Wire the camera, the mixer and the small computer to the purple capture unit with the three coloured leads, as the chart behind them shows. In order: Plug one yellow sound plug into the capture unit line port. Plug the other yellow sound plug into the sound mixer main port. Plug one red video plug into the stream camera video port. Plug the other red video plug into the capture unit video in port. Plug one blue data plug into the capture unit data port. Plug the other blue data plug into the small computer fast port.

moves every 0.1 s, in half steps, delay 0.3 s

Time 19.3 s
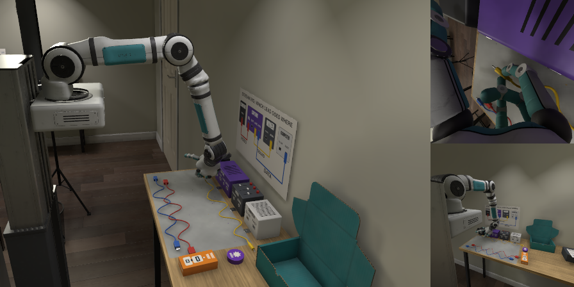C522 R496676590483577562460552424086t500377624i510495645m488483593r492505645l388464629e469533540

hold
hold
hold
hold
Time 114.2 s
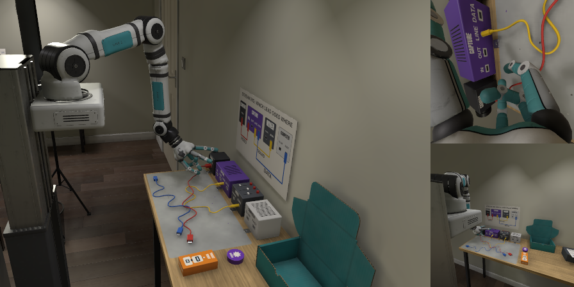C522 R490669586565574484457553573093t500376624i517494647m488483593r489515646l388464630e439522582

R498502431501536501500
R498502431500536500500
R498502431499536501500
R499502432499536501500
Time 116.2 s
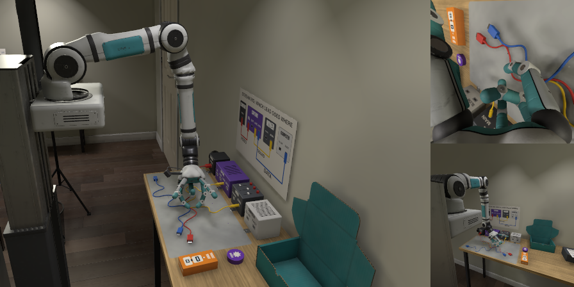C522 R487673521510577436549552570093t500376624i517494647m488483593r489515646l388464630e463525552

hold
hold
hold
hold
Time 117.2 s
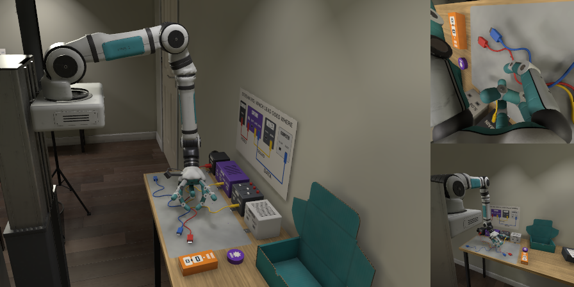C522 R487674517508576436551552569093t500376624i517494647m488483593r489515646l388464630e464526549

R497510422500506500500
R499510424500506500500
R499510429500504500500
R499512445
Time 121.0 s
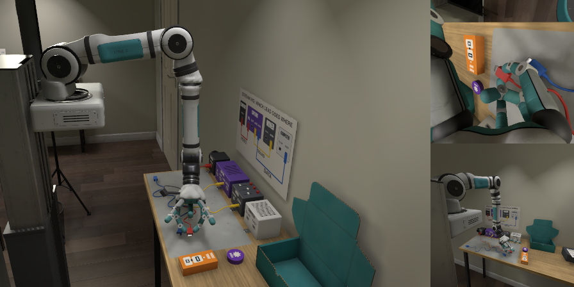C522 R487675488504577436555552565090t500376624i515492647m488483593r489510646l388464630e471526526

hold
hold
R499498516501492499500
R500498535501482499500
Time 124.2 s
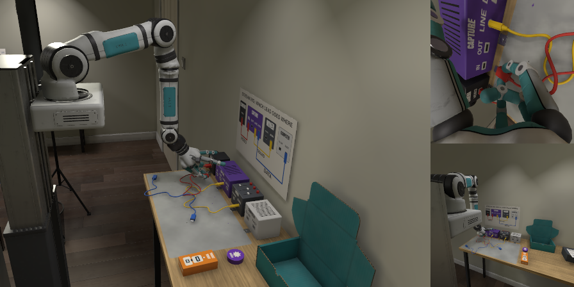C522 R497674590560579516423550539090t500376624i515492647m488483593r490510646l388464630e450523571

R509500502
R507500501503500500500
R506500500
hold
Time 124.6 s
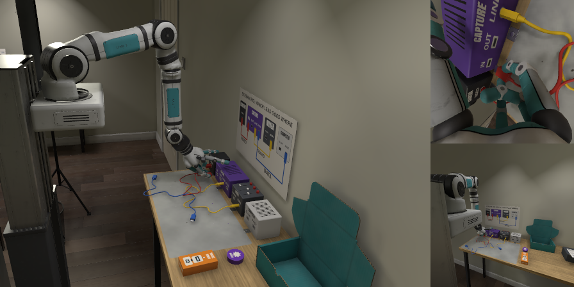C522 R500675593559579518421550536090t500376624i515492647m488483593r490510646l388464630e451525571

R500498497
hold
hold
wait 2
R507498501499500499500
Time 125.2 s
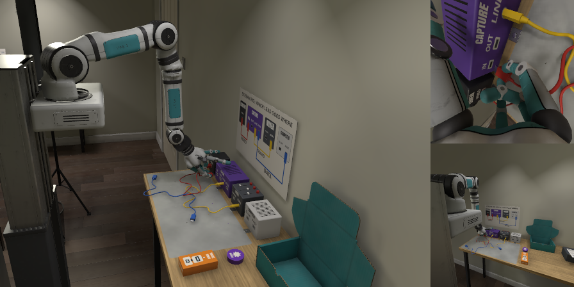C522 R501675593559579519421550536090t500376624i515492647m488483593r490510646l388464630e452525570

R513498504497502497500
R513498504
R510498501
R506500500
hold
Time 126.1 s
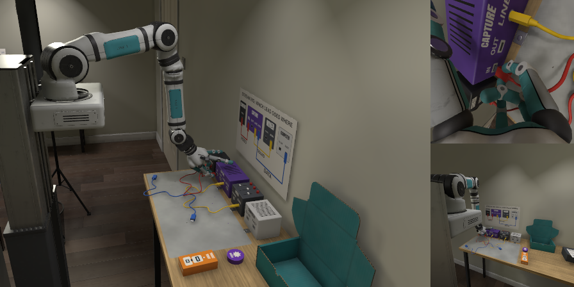C522 R504675594560578517422551536090t500376624i515492647m488483593r490510646l388464630e452526570

R509498502
R509496502
R507496504
hold
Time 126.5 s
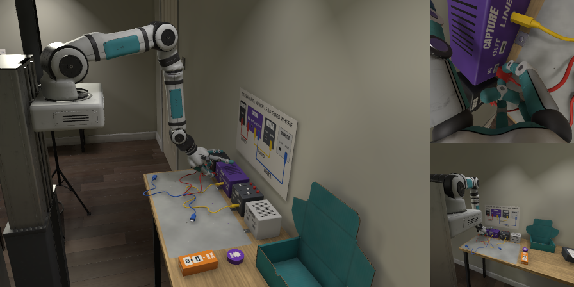C522 R505675594560578518422551536090t500376624i516492647m488483593r491512646l388464630e452526570

hold
R507496504
R512496505
R513496506
R510496504
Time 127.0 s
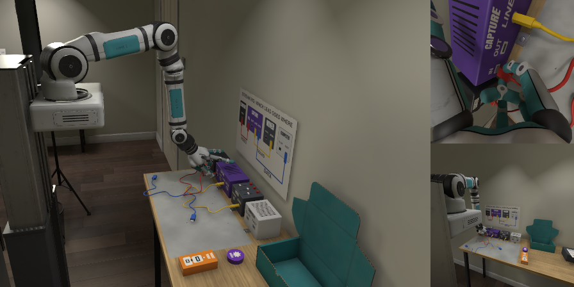C522 R505675594560578517422551536090t500376624i517493648m488483593r492512646l388464630e452526570

R504496501
R504494501
R504500501
R504506501
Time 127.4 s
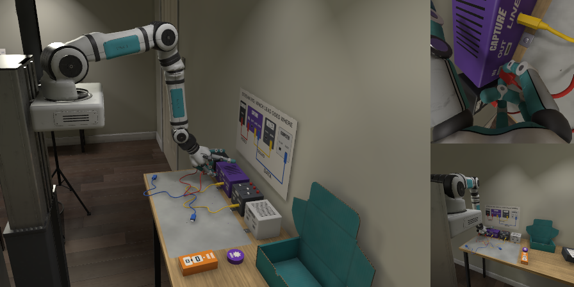C522 R507674595560578518422551536090t500376624i517492648m488483593r492511646l388464630e452526570

R506500503
R506492503
R506494503
R506498503
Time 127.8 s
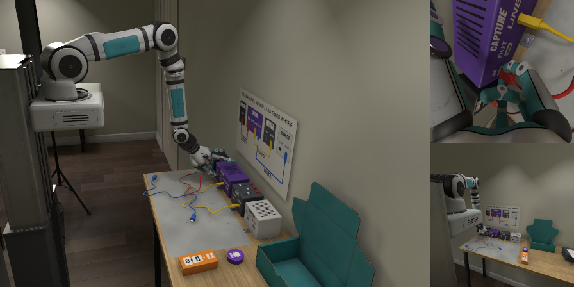C522 R507675595560578517422551536090t500376624i517493648m488483593r492512646l388464630e452526570

hold
hold
hold
Ri507498500r495506500
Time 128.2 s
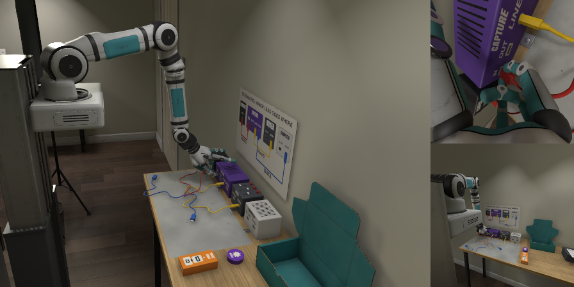C522 R507674595560578517422551536090t500376624i517493648m488483593r492512646l388464630e452526570

hold
Ri508497500r495506500
Ri506498500r495507500
R496498496i501500500r497504501
Ri498501500
Ri498502499r500500501
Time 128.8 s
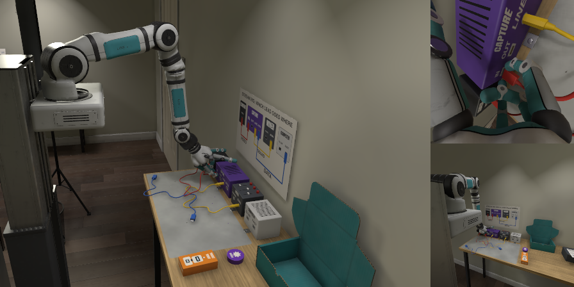C522 R508674596560578518422552536095t500376624i524491648m488483593r488517645l388464630e452526570

hold
hold
R491500489501500499500
R482504481503500497500
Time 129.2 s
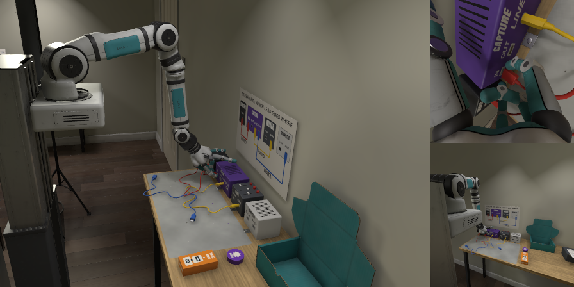C522 R508674596560578518422552536097t500376624i523492647m488483593r486520646l388464630e452526570

R475506483
R474506487
R478504491501500499500
R481502491
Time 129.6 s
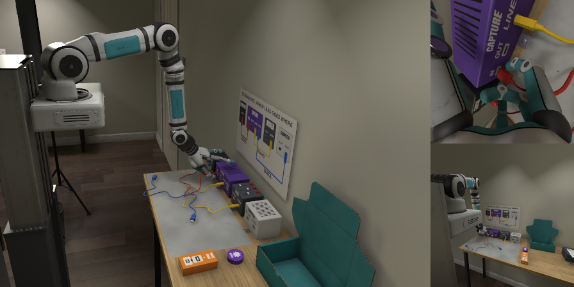C522 R505675593561577519423552537097t500376624i523492647m488483593r486520646l388464630e452527570

R488500495
hold
hold
hold
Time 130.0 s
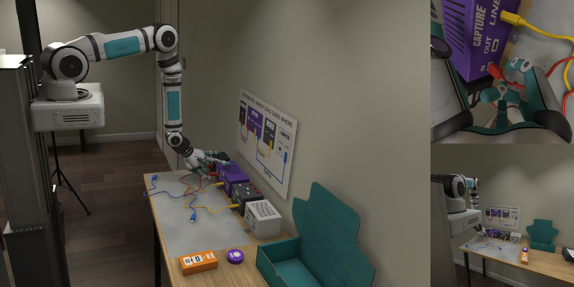C522 R501676592562577519423552537097t500376624i523492647m488483593r486520646l388464630e452527571

Ri492503500r505493500
Ri484505492r510486492
Ri484505492
Ri484505491r509487491
Ri486505489r509488489
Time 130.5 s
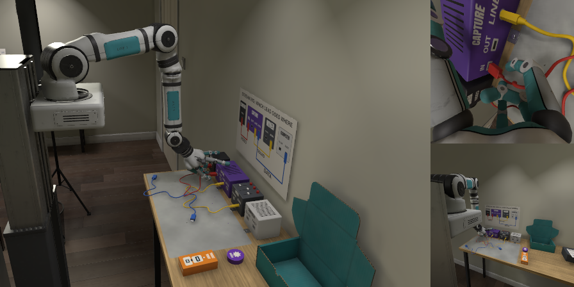C522 R501676592561577519423552537090t500376624i513496643m488483593r492511643l388464630e452527571

Ri486505489
hold
Ri488506491
hold
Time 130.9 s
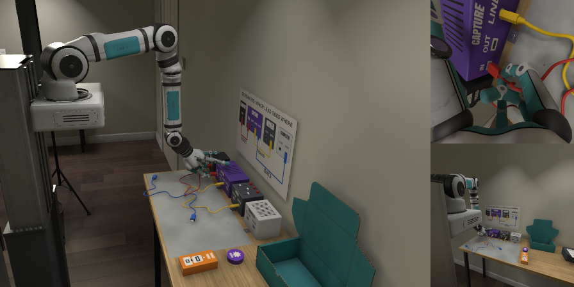C522 R501676592561577519423552537088t500376624i508496640m488483593r492508641l388464630e452527571

hold
Ri493503494
hold
Rr507493493
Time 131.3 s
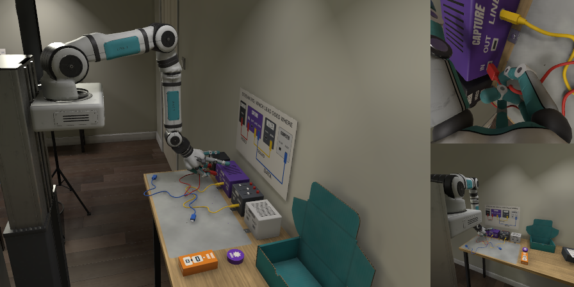C522 R501676592561577519423552537084t500376624i503498636m488483593r496504637l388464630e452527571

Rr507493493
hold
hold
hold
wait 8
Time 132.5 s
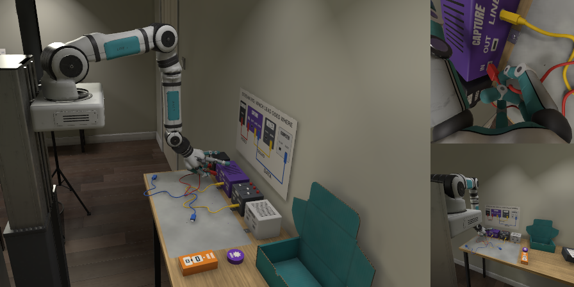C522 R501676592561577519423552537084t500376624i504496637m488483593r495504637l388464630e452527571

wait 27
R498502496
R497506497
R497508497
R497510497
R497510497
R499510499
R500508497
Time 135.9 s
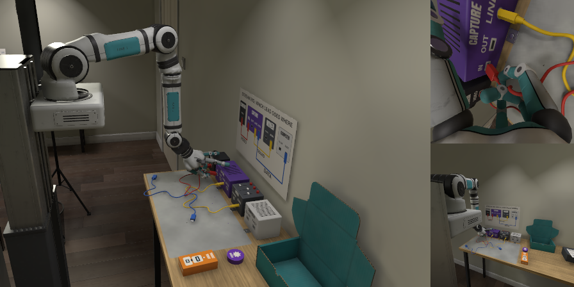C522 R501678592561577519423552537084t500376624i504496637m488483593r495504637l388464630e452529571

R501506499
hold
hold
hold
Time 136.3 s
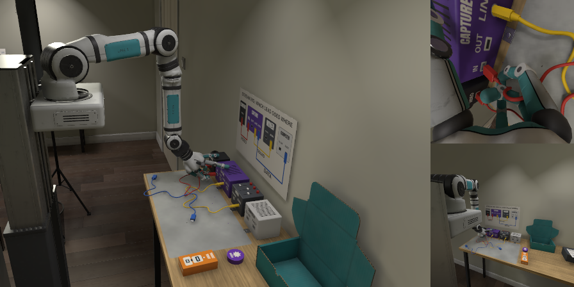C522 R501680592561577519423552537084t500376624i504496637m488483593r495504637l388464630e452531572

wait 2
R501500499
hold
R501500499
R503498500
R504498498l501501500
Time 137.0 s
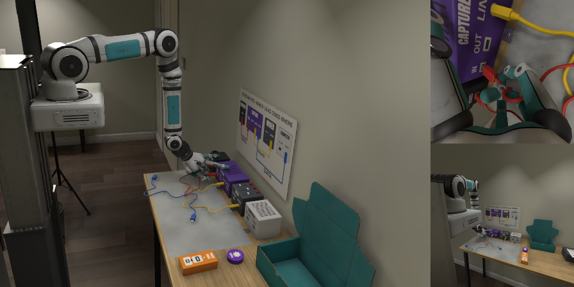C522 R501681592562577519423552537084t500376624i504496637m488483593r495504637l388463629e452532572

hold
R504498498l502501501
Rl505502503
R503498500
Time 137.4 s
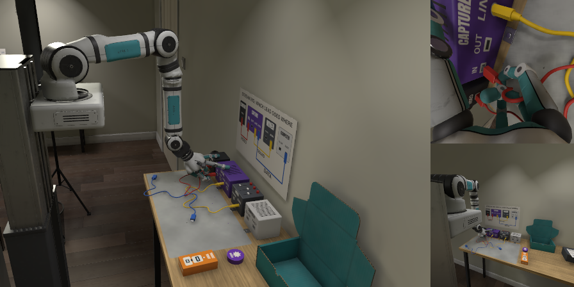C522 R501681592562577519423552537084t500376624i504497637m488483593r496504637l388464629e452532571

Rl503501502
Rl501500501
Rl498499499
Rl497499498
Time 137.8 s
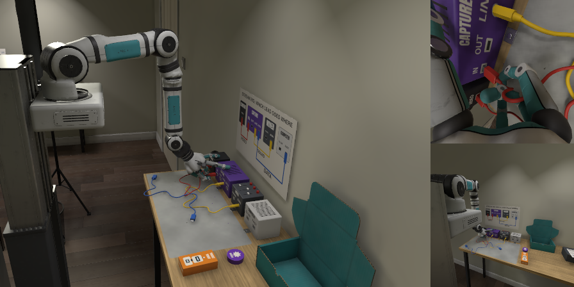C522 R502681593562576519424552537084t500376624i505497637m488483593r496504637l391465631e452532571

Rl498499498
hold
Rl501500501
Ri493504499r505494499
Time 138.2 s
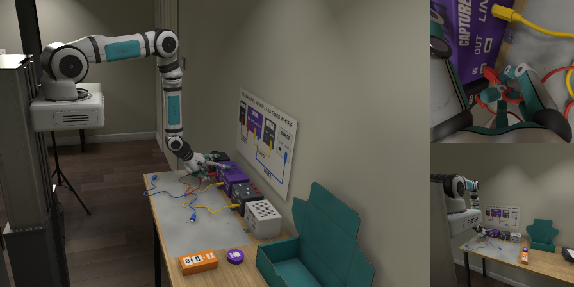C522 R502681592562577519423552537084t500376624i504497637m488483593r496504637l387463628e452532571

Ri495503500r504495500l501501501
Ri497502501r503497501
Ri500501503r501500502
Ri501501503r500501503l502501502
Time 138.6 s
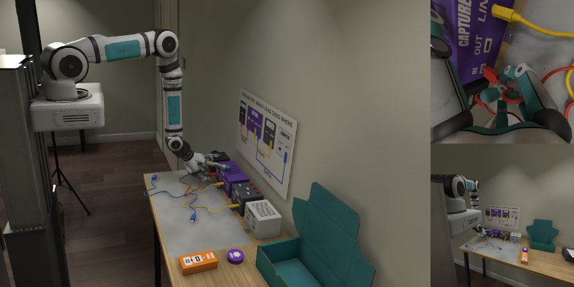C522 R502681593562577519423552537085t500376624i505497640m488483593r496505640l388463629e452532571

Ri502501503r500501503
Ri503500503r499502503l503501502
Rl503501502
Rr499501502l504501503
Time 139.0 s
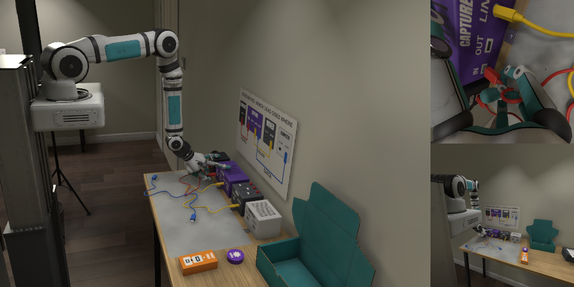C522 R502681593562576519423552537086t500376624i507497645m488483593r495507645l388464629e452532571

Rr499500501l503501502
Rl502500501
Rl501500500
Rl499500499
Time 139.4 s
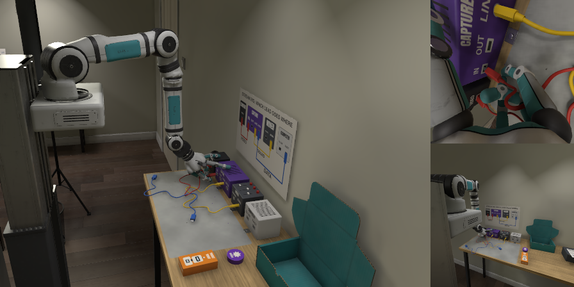C522 R502681593562576519423552537087t500376624i509497646m488483593r494509647l390464630e452532571

R497500494500498500500l497500498
R491500492500490500500l495499496
R484500491500480500500l495500496
R478498491501472499500l496500497
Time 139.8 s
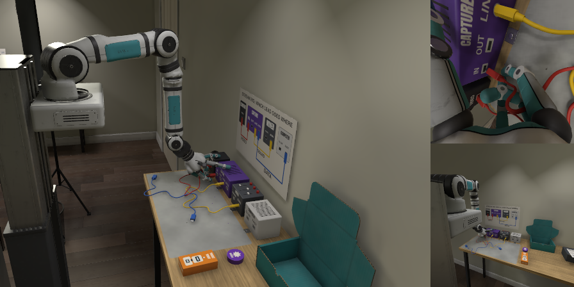C522 R502681592561576520423552536087t500376624i509497646m488483593r494508647l389463629e453532571

R477500490501466499500l499500499
R480502490501462499500l501500501
R482502490503462497500l503500502
R487502491504462498500
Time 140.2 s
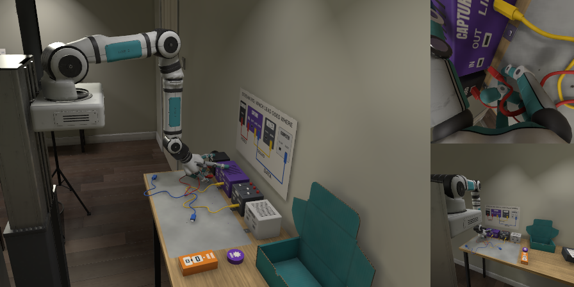C522 R498681591557576532418553521087t500376624i509497646m488483593r494508647l385464627e456532567

R488502492503466500500
R491502495501474499500
R493502496501484499500
R497500497501492501500
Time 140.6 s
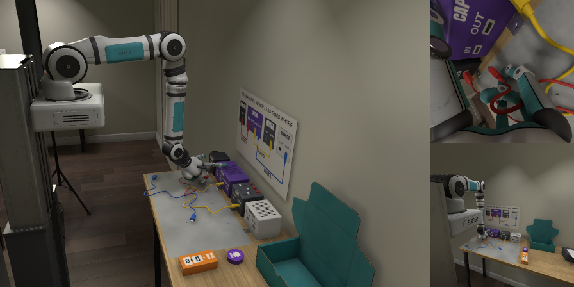C522 R494682590547575547416554499087t500376624i509497646m488483593r494508647l389464629e461534559

Rr501501499
R500498497500500500500r502502499
Rr502502499
Ri501501501r501502500
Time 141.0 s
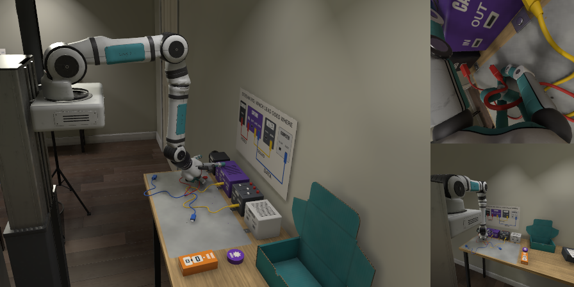C522 R494683590543574551416554492087t500376624i509497646m488483593r494507647l389464630e463534556

Rr500502501
Rr499502502
Ri502501501r498501503
Ri508498501r495507501
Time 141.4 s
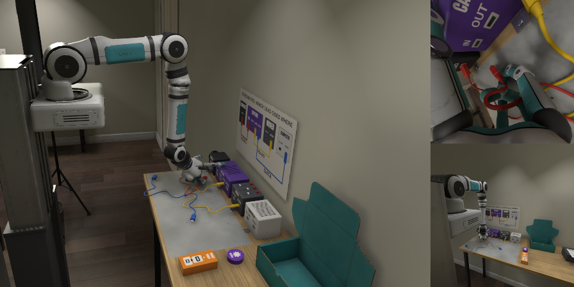C522 R494682590544574551416554492087t500376624i509497647m488483593r495509646l389464630e463534556

Rr496507501
Ri508498501r497508501
Ri508498500r498508500
Ri508499500r499509500
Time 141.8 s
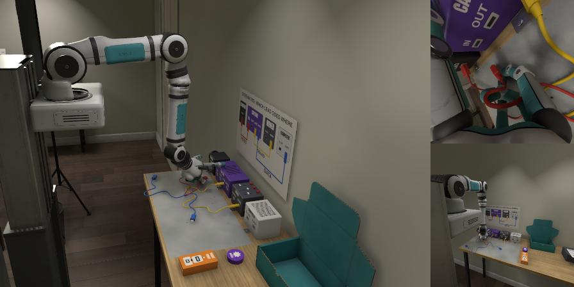C522 R494682590544574551416554492089t500376624i512496647m488483593r492511646l389464630e463534556

Ri508499500r499509500
hold
R497500497
hold
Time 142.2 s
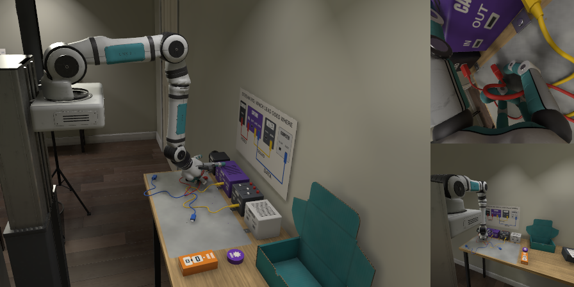C522 R494682590544574551416554492092t500376624i518494645m488483593r491515645l389464630e463534556

hold
hold
R492490490
R488480481
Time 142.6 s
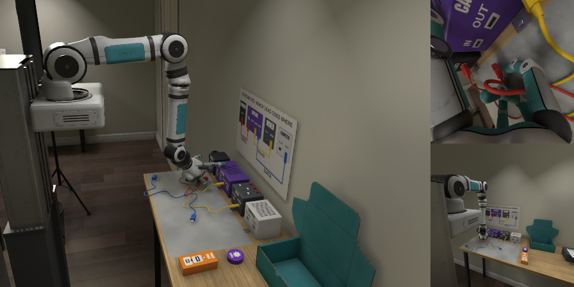C522 R494682590544574551416554492093t500376624i520493645m488483593r491516644l389464630e463534556

R493470472i501499501r495502501
R500468465i501499501
R502468462r496499501
R502466459
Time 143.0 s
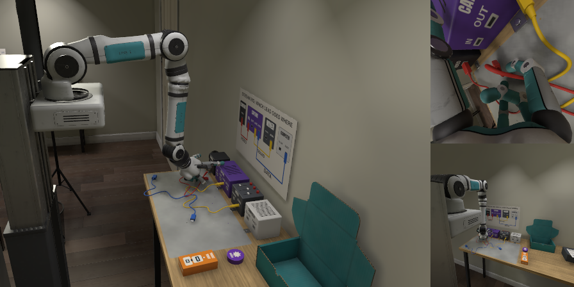C522 R492678586543574551416554492096t500376624i523493647m488483593r488520646l389464630e463530554

R497460459
R490456461
R481458467
R477464474
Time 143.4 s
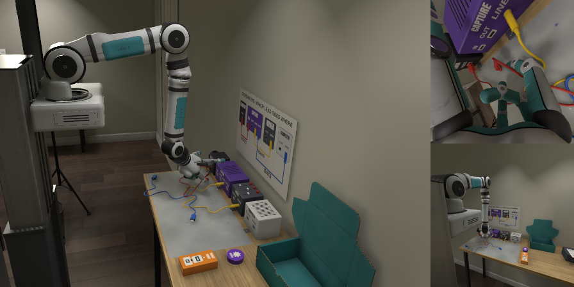C522 R492671579544574551416554492097t500376624i523493647m488483593r486520647l389464630e465523547

R481472483
R485480489
R490486491
R493490493
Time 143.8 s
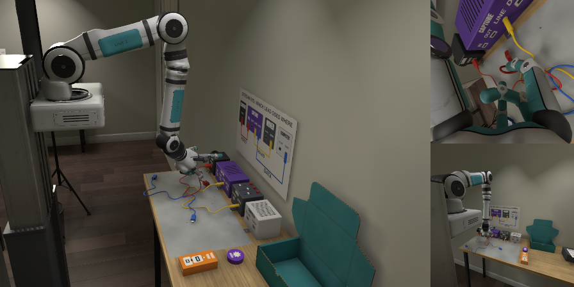C522 R488664573544574551416554492097t500376624i523493647m488483593r486520647l389464630e464515542

R494492495
R496494496
hold
hold
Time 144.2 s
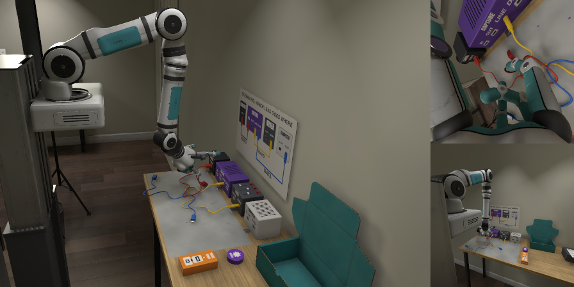C522 R486661572544574551416554492097t500376624i523493647m488483593r486520647l389464630e463513542

hold
hold
hold
R507510501506506503500
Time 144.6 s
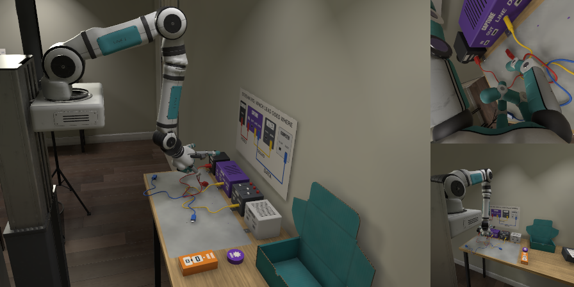C522 R486661572544574551416554492097t500376624i523493647m488483593r486520647l389464630e463513541

R519522506512512505500
R527532511517516508500
R530536514519518509500
R526536513516516506500
R519530509511512502500
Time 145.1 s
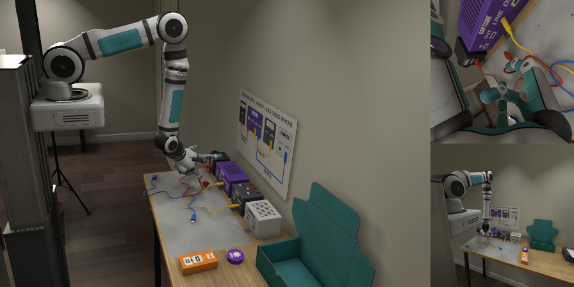C522 R490666574545572553414551503097t500376624i523493647m488483593r486520647l389464630e465519541

R512526505506506503500
R507524504504504501500
R507524504
R506526503
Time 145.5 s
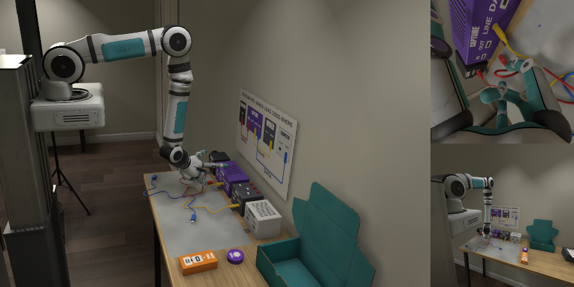C522 R495673576547569555413547515097t500376624i523493647m488483593r486520647l389464630e468528542

R504520501
R501514501
R500508500
hold
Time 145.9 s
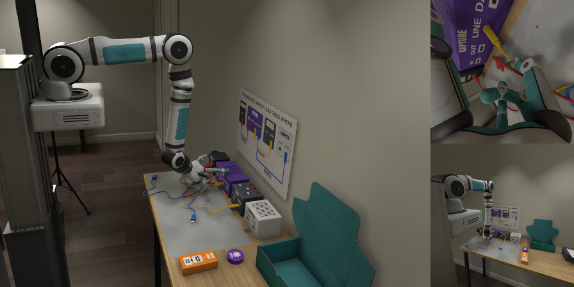C522 R496679577548568555413547517097t500376624i523492647m488483593r486520647l389464630e468534543

hold
hold
hold
hold
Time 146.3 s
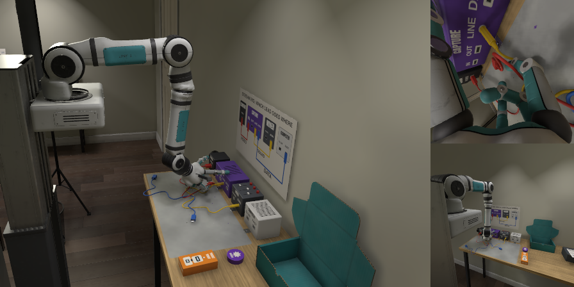C522 R497680578548568555413547517097t500376624i522492647m488483593r486520647l389464630e468535543

Ri493503500r505493500
Ri486505494r508489496
Ri484506492r510486492
Ri484506491r510486491
Ri485505490r509487490
Ri486505489r509488489
Ri486505489r509489489
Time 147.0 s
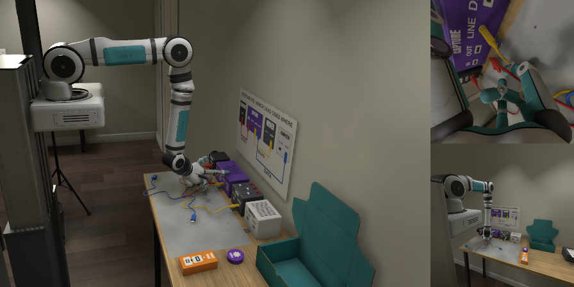C522 R497680578548568555413547517087t500376624i509497641m488483593r494508642l389464630e468535543

Ri487506488r510489488
Ri487507488
Rr511490488
Ri488508488
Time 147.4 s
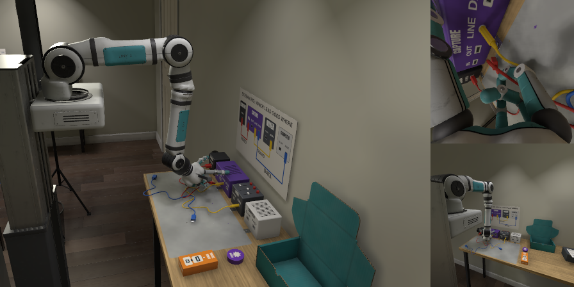C522 R497680578548568555413547517084t500376624i503496638m488483593r495503639l389464630e468535543

hold
R500496497
R497482494497502500500
R494466492494504500500
R491452489493508499500
R489444485491512498500
